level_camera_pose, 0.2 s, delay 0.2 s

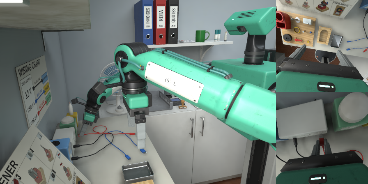R -298 476 869, -42 90 -12, -23 2 97, 15. L -15 266 480, 0 100 0, -23 0 97, 110. Base. Camera 523, -1 29 96, 100 3 0
R426619467458590488477502597015 L496566370500600500477500597110 B500500500

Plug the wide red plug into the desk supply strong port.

R423619467458590489477502597000
